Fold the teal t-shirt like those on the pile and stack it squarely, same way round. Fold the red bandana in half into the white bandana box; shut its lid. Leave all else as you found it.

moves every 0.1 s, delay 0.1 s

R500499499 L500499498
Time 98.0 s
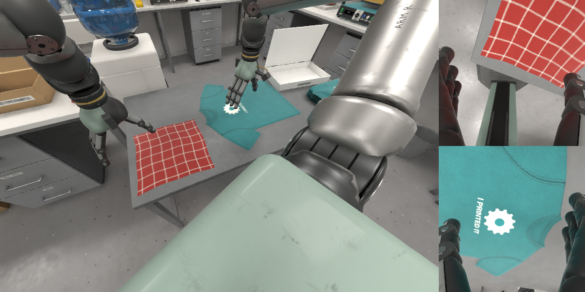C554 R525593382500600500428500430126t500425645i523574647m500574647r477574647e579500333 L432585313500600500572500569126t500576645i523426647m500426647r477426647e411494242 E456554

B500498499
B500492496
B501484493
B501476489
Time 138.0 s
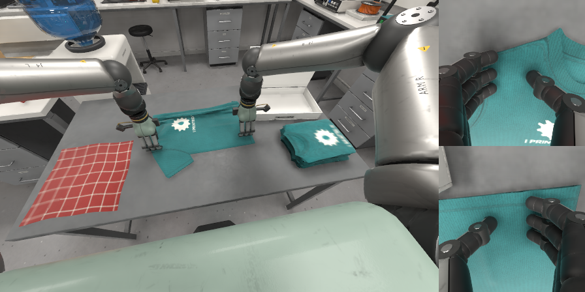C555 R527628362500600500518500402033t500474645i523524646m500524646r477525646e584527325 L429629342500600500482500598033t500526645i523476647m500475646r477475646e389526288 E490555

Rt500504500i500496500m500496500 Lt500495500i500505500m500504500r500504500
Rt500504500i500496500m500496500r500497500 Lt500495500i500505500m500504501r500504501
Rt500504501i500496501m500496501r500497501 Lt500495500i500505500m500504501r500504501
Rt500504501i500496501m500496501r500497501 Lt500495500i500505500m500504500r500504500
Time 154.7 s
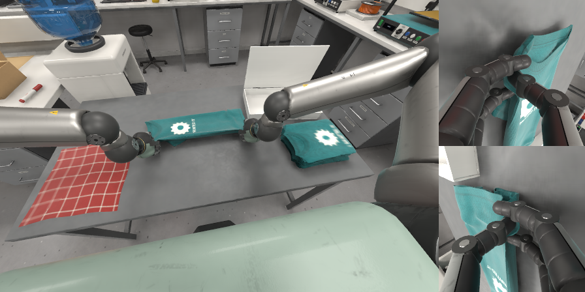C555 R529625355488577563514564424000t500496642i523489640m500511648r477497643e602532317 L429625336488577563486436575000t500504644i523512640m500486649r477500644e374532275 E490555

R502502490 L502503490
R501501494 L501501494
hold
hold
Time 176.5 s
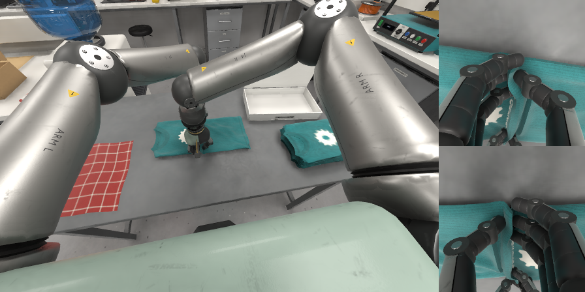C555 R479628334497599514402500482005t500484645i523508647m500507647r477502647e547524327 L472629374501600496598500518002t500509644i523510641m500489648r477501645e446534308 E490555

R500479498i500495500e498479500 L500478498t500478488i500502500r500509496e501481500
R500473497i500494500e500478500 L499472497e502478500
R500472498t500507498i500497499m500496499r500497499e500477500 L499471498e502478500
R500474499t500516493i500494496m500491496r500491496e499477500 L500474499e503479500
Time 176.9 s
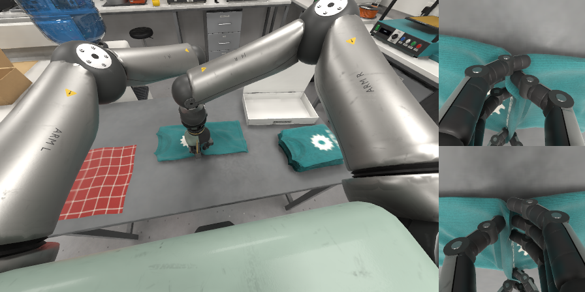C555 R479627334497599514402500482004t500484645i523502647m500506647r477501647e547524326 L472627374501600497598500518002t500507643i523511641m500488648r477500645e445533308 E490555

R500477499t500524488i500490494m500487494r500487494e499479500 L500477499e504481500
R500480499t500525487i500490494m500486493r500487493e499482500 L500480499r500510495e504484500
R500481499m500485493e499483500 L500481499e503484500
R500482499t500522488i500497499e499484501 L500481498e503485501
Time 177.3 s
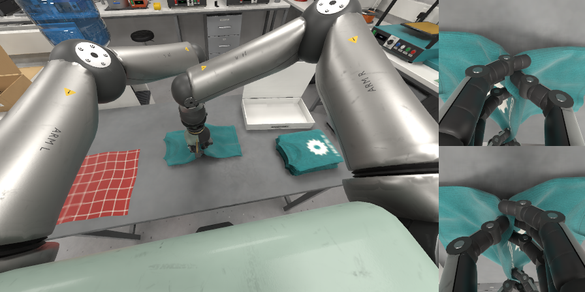C555 R479627334497599514402500482001t500489644i523492641m500508647r477498646e547523326 L473627374501600497598500518002t500507643i523511641m500487648r477500645e445533308 E490555

R500482499e498483501 L499481498e503485501
R500485499e498484501 L499485499e503486501
R500491498e498491501 L499492499
hold
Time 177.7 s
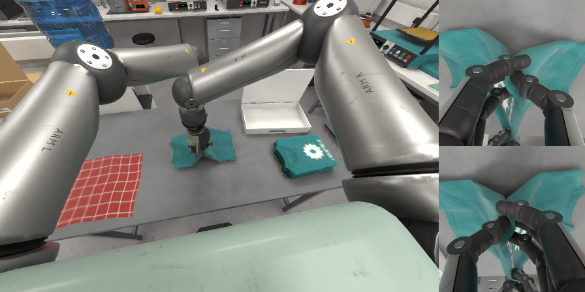C555 R479629334497599514402500482002t500489644i523492641m500508648r477498645e547524327 L472629374501600497598500518002t500507643i523511641m500487648r477500645e445534308 E490555

L500499498
hold
hold
hold
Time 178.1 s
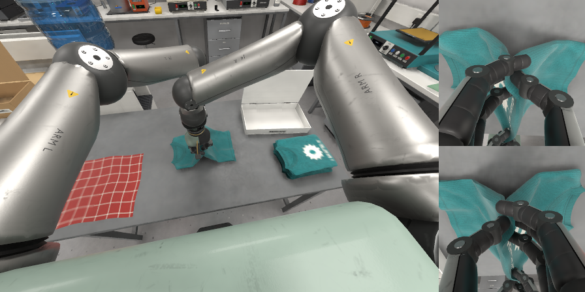C555 R479629334497599514402500482002t500489644i523492641m500508648r477498645e547524326 L472629374501600497598500518002t500507643i523511641m500487648r477500645e445534308 E490555

hold
hold
R500494499 L500494499
R500489499501500500500 L500488498
R500486498 L500485498501500500500
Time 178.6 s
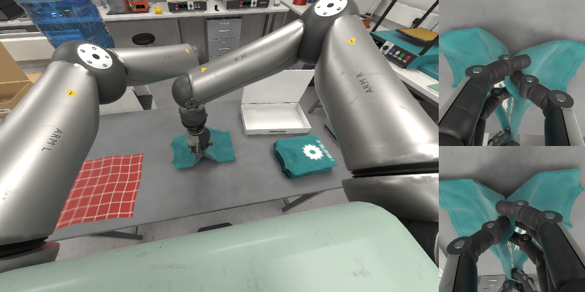C555 R479627334497599514402500482002t500489644i523492641m500508648r477498645e547523326 L473627374501600497598500518002t500507643i523511641m500487648r477500645e445533308 E490555

R500485498502501500500 L499484498
R500484498 L499484498
R500484498501500500500 L500483498
R500483498501500500500 L500482497501500500500
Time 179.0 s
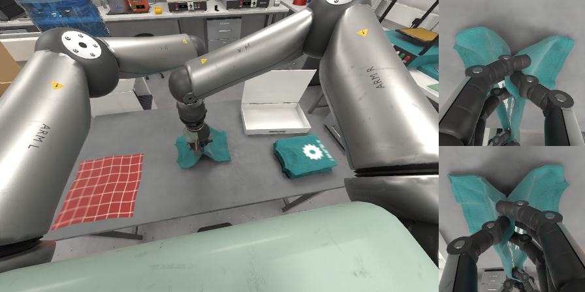C555 R479620334497599516402500482002t500489644i523492641m500508648r477498645e548519325 L473620374501600497598500518002t500507643i523511641m500487648r477500645e444528307 E490555

R500482497502500500500 L500482497
R500481497 L499481497
R500481497501500500500e501488495 L500480497501500500500
R500481496501500500500e500482492 L500480497
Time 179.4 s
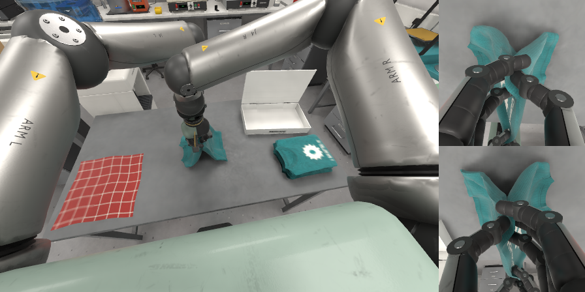C555 R479613333497598518402500482002t500489644i523492641m500508648r477498645e549514323 L473612373501600499598500518002t500507643i523511641m500487648r477500645e443523305 E490555

R500480496502500500500e499477489 L499480497501500501500
R500480496e500481490 L499480496
R500481495501500500500e501487493 L499481495501500500500
R497480494501500501500 L496479493501500501500
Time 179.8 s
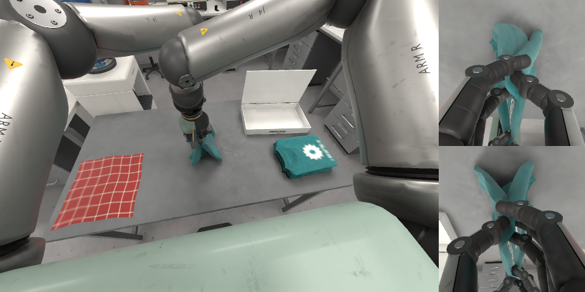C555 R479604332497598520402500482002t500489644i523492641m500508648r477498645e550506319 L472604373500600500598500518002t500507643i523511641m500487648r477500645e442517304 E490555

R494478492501500502500 L493478491501500502500
R491477489501500502500 L490478489502499502500
R489479487501500502500 L487479487502499502500
R486480486501500502500 L485481485501500503500e489482490
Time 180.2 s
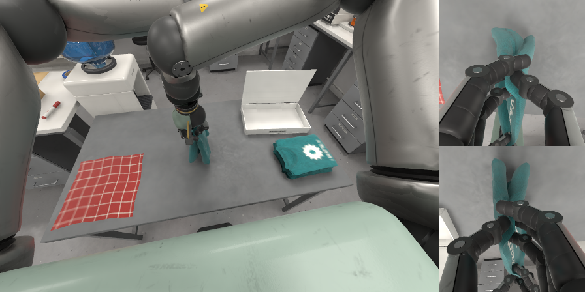C555 R476595328493597522402498482001t500489644i523492641m500508648r477498645e550501316 L468594368497600503598503518002t500507643i523511641m500487648r477500645e436510300 E490555

R485483486501500503500m500482492 L484484485501500503500e491483490
R485487486501500503500 L484488486501500503500e489487491
R485492487500500503500 L485493487501500503500
R484494488500500503500 L484495488501500503500
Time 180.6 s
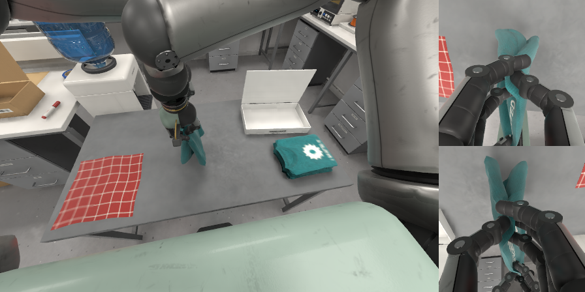C555 R469589323489597523402494481001t500489644i523492641m500508648r477498645e547499314 L462589363492600505598507518002t500507643i523511641m500487648r477501645e430503295 E490555

R484496489500500503500 L484497489500500503500
R483497488500500503500 L483497489501500503500
R484498488500500503500e488499497 L483497489501500503500
R483497488500499503500 L483497488501499503500
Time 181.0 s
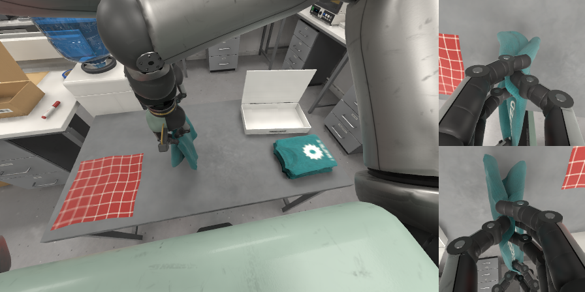C555 R462588318485596522402489481001t500489644i523492641m500508648r477498645e542498313 L454588358488599506598511518002t500507643i523511641m500487648r477501645e424500292 E490555

R483497489 L483497489501499503500
R483498489500500503500 L482498489501500503500
R482498489500500503500 L482498490500500503500
R482498490500500503500 L482498490500500503500
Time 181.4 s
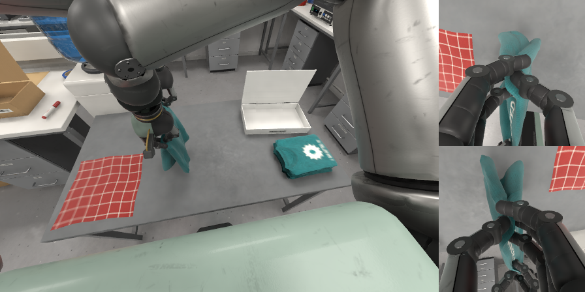C555 R454588314481596522403486481001t500489644i523492641m500509648r477498645e537499312 L446588354484598507597515519001t500507643i523511641m500487648r477501645e418498289 E490555

R482498490500500503500 L482498490501500503500
R482498489500499503500 L482498490501500503500
R482498490 L482498490
R483499491500500502500 L483499491501500502500
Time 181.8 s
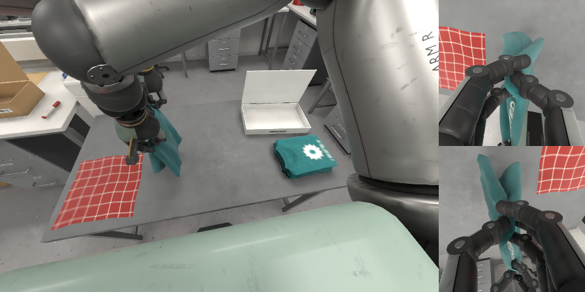C555 R445587310478595522404482480001t500489644i523492641m500509648r477498645e530500310 L438587350480598508597518519001t500506643i523511641m500487648r477501645e412496285 E490555

R483499491500500503500e488500495 L483499492501500503500
R484499491500500503500 L483498492500499503500
R485498492500500503500 L485498492500500502500
R485499492 L485499493500500502500
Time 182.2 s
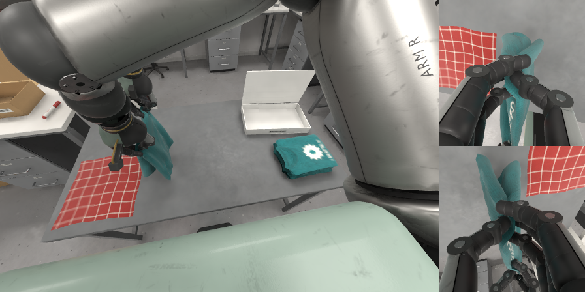C555 R438587306474594521404479480001t500490644i523492641m500509648r477498645e525500308 L430587347477597509596521519001t500506643i523511641m500487648r477501645e407496282 E490555

R485499493500500502500 L485499493501500503500
R486499493500500502500 L486499494
R487498493500500502500 L487498494500500502500
R489498494500499502500 L488499494500499502500
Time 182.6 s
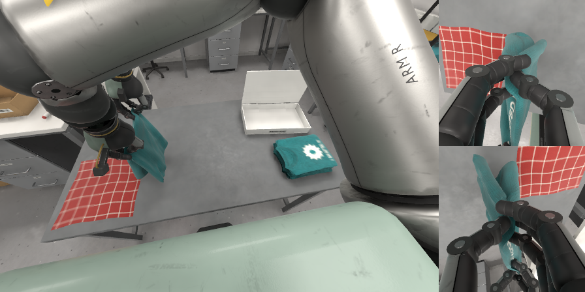C555 R431587304472594521405476480001t500490644i523492641m500509648r477498645e521501306 L424587344474596509595524519001t500506643i523511641m500487648r477501645e404495279 E490555

R490499495 L490499495
R495499496500500501500 L495499497500500501500
hold
hold
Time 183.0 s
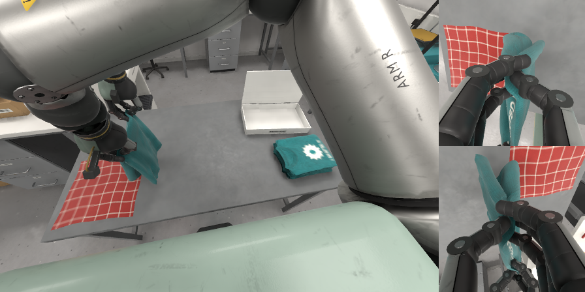C555 R428587303471593521405475479001t500490644i523492641m500509648r477498645e519502305 L420587343473596509595525519001t500506643i523511641m500487648r477501645e402495278 E490555

R502499499
hold
hold
hold
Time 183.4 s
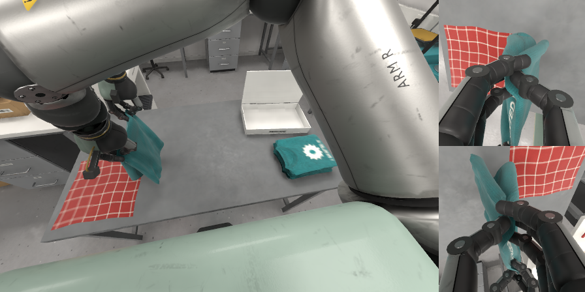C555 R428587303471593521405475479001t500490644i523492641m500509648r477498645e518502305 L420587343472596509595526519001t500506643i523511641m500487648r477501645e402495278 E490555

hold
hold
hold
hold
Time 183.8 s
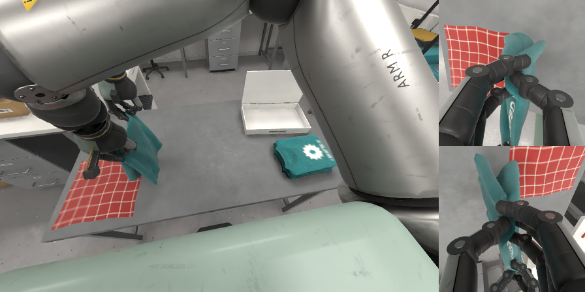C555 R428587303471593521405475479001t500490644i523492641m500509648r477498645e519502305 L420587343472596509595526519001t500506643i523511641m500487648r477501645e402495278 E490555

hold
hold
hold
hold
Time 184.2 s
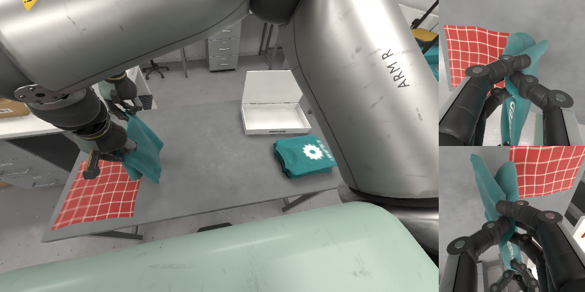C555 R428587303471593521405475479001t500490644i523492641m500509648r477498645e519502305 L420587343472596509595526519001t500506643i523511641m500487648r477501645e402495278 E490555

hold
hold
hold
hold
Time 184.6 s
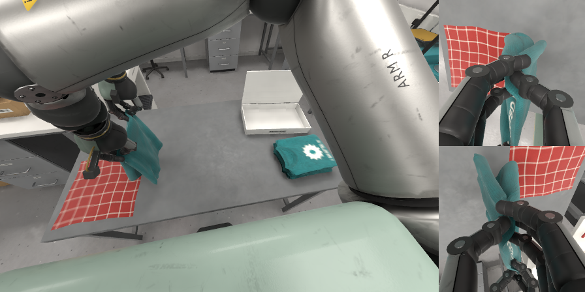C555 R428587303471593521405475479001t500490644i523492641m500509648r477498645e519502305 L420587343472596509595526519001t500506643i523511641m500487648r477501645e402495278 E490555

hold
hold
hold
hold
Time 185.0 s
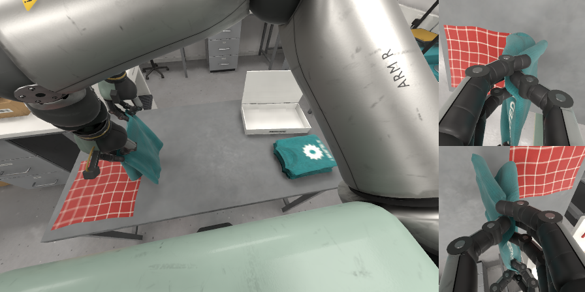C555 R428587303471593521405475479001t500490644i523492641m500509648r477498645e519502305 L420587343472596509595526519001t500506643i523511641m500487648r477501645e402495278 E490555

hold
hold
hold
hold
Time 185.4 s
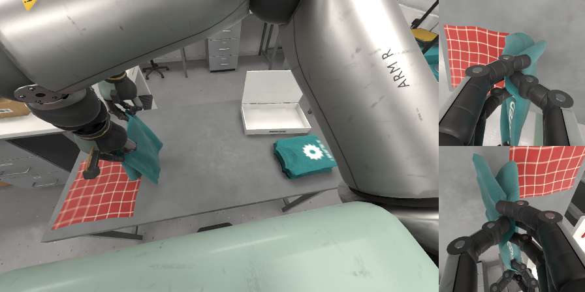C555 R428587303471593521405475479001t500490643i523492641m500509648r477498645e519502305 L420587343472596509595526519001t500506643i523511641m500487648r477501645e402495278 E490555

hold
B500498500
B499493500
B498486500
B498478500
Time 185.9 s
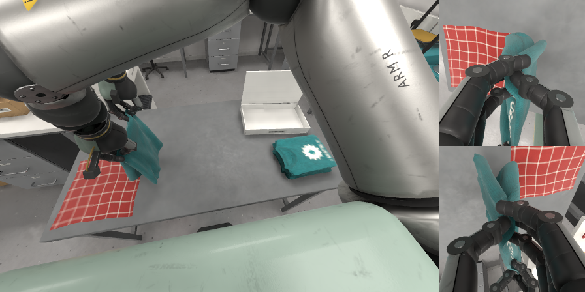C555 R429587303471593521405475479001t500490643i523492641m500509648r477498645e520502306 L421587343473596509595525519001t500506643i523511641m500487648r477501645e403495278 E490555

B497469500
B496463500
B495457500
B495451500
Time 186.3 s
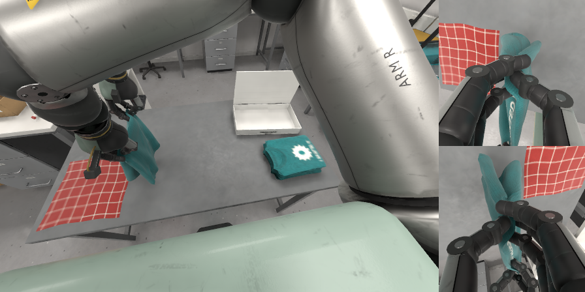C555 R429587303471593521405475479001t500490643i523492641m500509648r477498645e519502306 L421587343472596509595526519001t500506643i523511641m500487648r477501645e403495278 E490555

B494446501
B494440501
B494437500
B493435500
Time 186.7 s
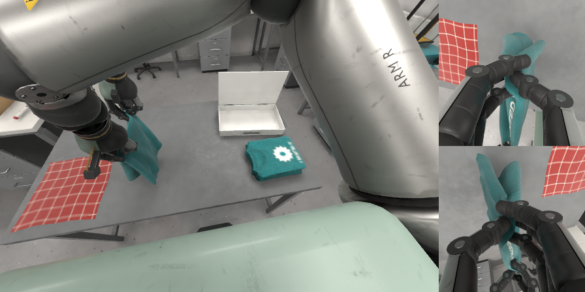C555 R428587303471593521405475479001t500490643i523492641m500509648r477498645e519502306 L421587343472596509595526519001t500506643i523511641m500487648r477501645e402495278 E490555

B492431500
B493429501
B493430500
B493430500
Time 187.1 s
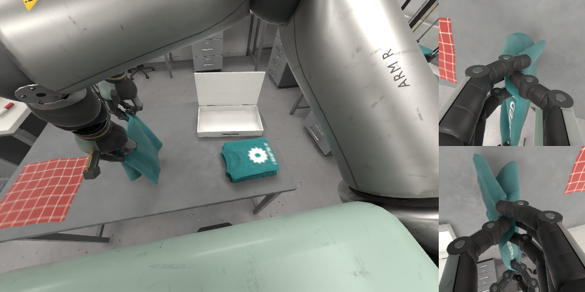C555 R428587303471593521405475479001t500490643i523492641m500509648r477498645e518502306 L420587343472596509595526519001t500506643i523511641m500487648r477501645e402495278 E490555

B492430500
B493432501
B493435500
B494439500
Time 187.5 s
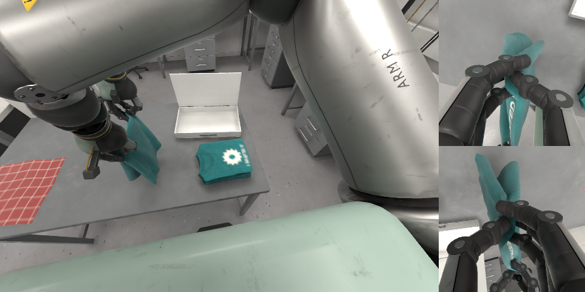C555 R428587303471593521405475479001t500490643i523492641m500509648r477498645e518502305 L420587343472596509595526519001t500506643i523511641m500487648r477501645e401495278 E490555

B494443500
B494448501
B495453500
B496459500
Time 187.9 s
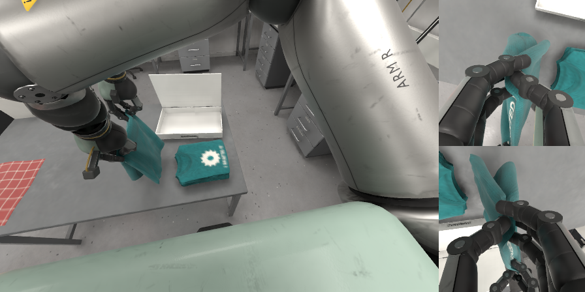C555 R428587303471593521405475479001t500490643i523492641m500509648r477498645e518502305 L420587343472596509595526519001t500506643i523511641m500487648r477501645e402495278 E490555

B496467500
B497474500
B498482500
B499489500
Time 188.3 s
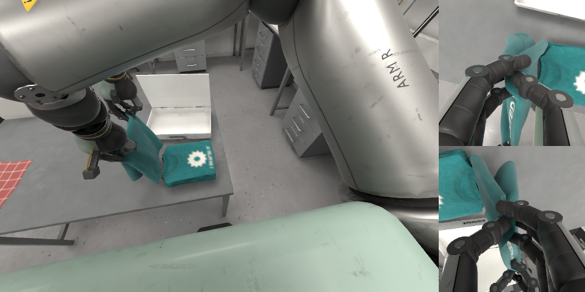C555 R428587303471593521405475479001t500490643i523492641m500509648r477498645e518502305 L420587343472596509595526519001t500506643i523511641m500487648r477501645e401495278 E490555

hold
hold
hold
hold
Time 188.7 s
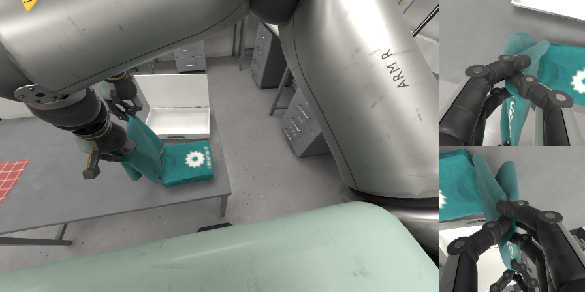C555 R428587303471593521405475479001t500490643i523492641m500509648r477498645e519502305 L420587343473596509595525519001t500506643i523511641m500487648r477501645e402495278 E490555

hold
hold
hold
hold
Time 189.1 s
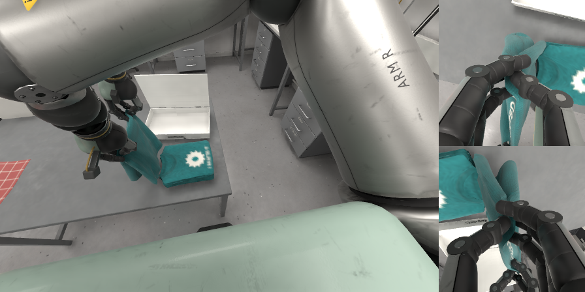C555 R428587303471593521405475479001t500490643i523492641m500509648r477498645e518502305 L420587343472596509595526519001t500506643i523511641m500487648r477501645e402495278 E490555

hold
hold
hold
R502499499
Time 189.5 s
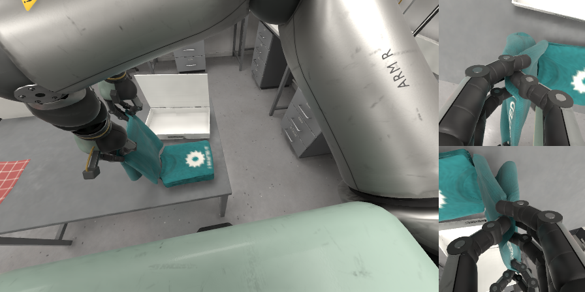C555 R428587303471593521405475479001t500490643i523492641m500509648r477498645e519502305 L420587343472596509595525519001t500506643i523511641m500487648r477501645e402495278 E490555

hold
hold
hold
hold
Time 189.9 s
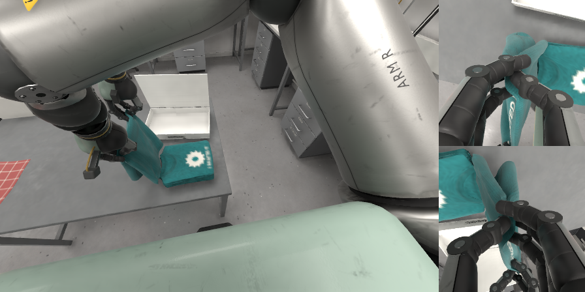C555 R428587303471593521405475479001t500490643i523492641m500509648r477498645e519502306 L420587343472596509595526519001t500506643i523511641m500487648r477501645e402495278 E490555

hold
hold
hold
hold
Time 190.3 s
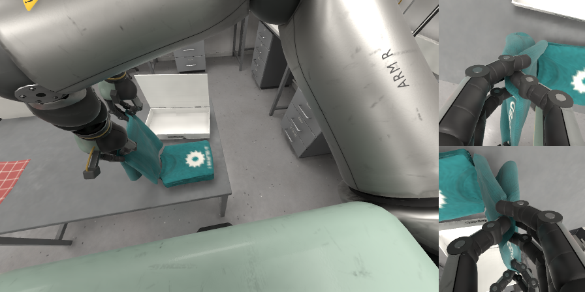C555 R428587303471593521405475479001t500490643i523492641m500509648r477498645e519502306 L420587343472596509595526519001t500506643i523511641m500487648r477501645e402495278 E490555

hold
hold
hold
hold
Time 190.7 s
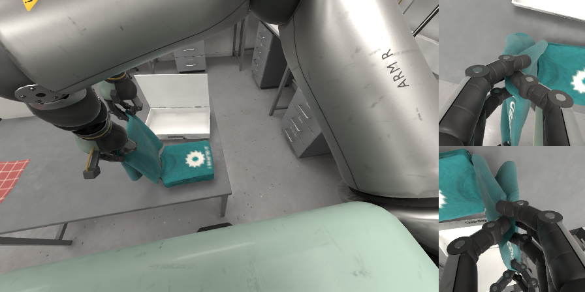C555 R428587303471593521405475479001t500490643i523492641m500509648r477498645e519502306 L420587343472596509595526519001t500506643i523511641m500487648r477501645e402495278 E490555

hold
hold
hold
hold
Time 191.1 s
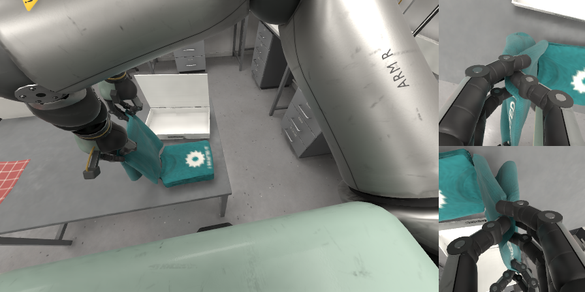C555 R428587303471593521405475479001t500490643i523492641m500509648r477498645e519502306 L420587343472596509595526519001t500506643i523511641m500487648r477501645e402495278 E490555

hold
hold
hold
hold
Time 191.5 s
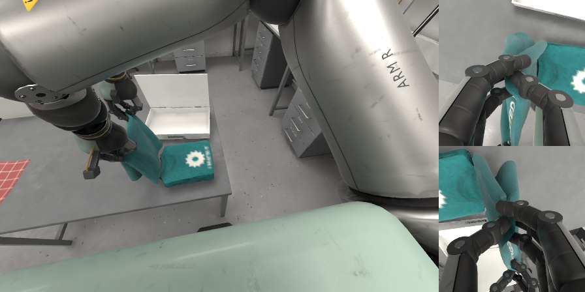C555 R428587303471593521405475479001t500490643i523492641m500509648r477498645e519502306 L420587343472596509595526519001t500506643i523511641m500487648r477501645e402495278 E490555

hold
hold
hold
Le498505503
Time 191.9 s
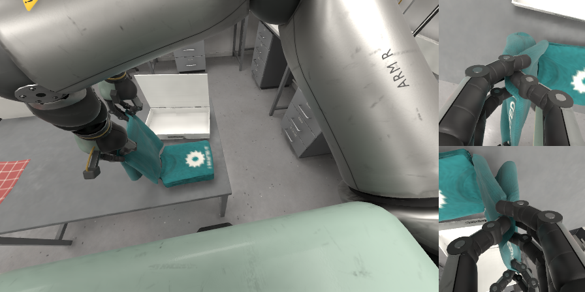C555 R428587303471593521405475479001t500490643i523492641m500509648r477498645e519502306 L420587343472596509595526519001t500506643i523511641m500487648r477501645e402495278 E490555

Le494510505
Le492513506
R503499499 L503500499
R507500499 L507500500
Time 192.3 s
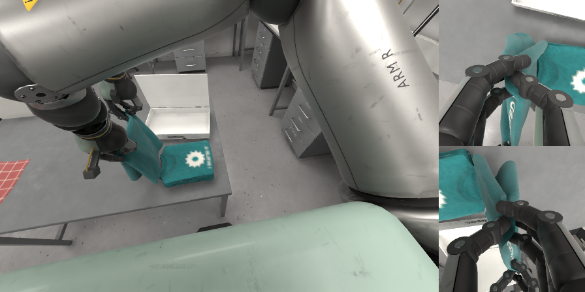C555 R428587303471593521405475479001t500490643i523492641m500509648r477498645e519502306 L421587343473596509595525519001t500506643i523511641m500487648r477501645e400499280 E490555

R511501499 L511500500
R514501500500500501500 L513501500501500501500e511496504
R514502500 L514502500e512495504
R514503500 L514502501
